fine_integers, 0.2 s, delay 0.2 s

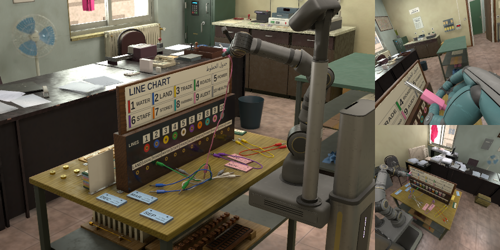R 379 53 554, 86 -11 -50, -12 -99 0, 2, tips 14 29 89, 15 49 91, 5 37 53. Base. Camera -736 1706 942, 59 -74 -32, -79 -62 -1
37866,5308,55387,26594,-1666,15421,179,1441,2874,8946,1540,4885,9111,514,3741,5275,0,0,0

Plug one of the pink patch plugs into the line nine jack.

33600,1623,55408,26630,-1700,15337,0,1847,5275,7335,2133,2490,7050,514,3743,5266,1,-1,-1
